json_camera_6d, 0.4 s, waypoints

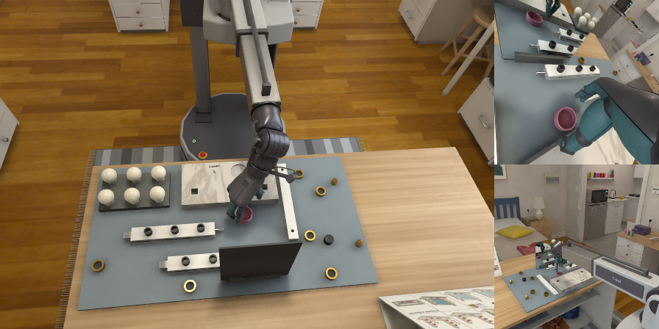R 1 124 992, 3 49 87, -71 62 -32, 80, tips 15 0 122, 23 94 122, 6 96 123, -9 32 78, -18 32 71. Base. Camera 973, 5 -56 -83
{"arm": {"position": [0.001, 0.124, 0.992], "rotation": [0.699, 0.610, -0.374, -0.715, 0.620, -0.324], "gripper": 0.080, "thumb": [0.015, 0.000, 0.122], "index": [0.023, 0.094, 0.122], "middle": [0.006, 0.096, 0.123], "ring": [-0.009, 0.032, 0.078], "little": [-0.018, 0.032, 0.071]}, "base": [0.000, 0.000, 0.000]}

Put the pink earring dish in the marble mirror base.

{"arm": {"position": [-0.008, 0.120, 0.995], "rotation": [0.436, 0.757, -0.487, -0.899, 0.339, -0.278], "gripper": 0.080, "thumb": [0.015, -0.001, 0.122], "index": [0.023, 0.095, 0.122], "middle": [0.006, 0.096, 0.123], "ring": [-0.009, 0.031, 0.078], "little": [-0.018, 0.032, 0.071]}, "base": [0.000, 0.000, 0.000]}
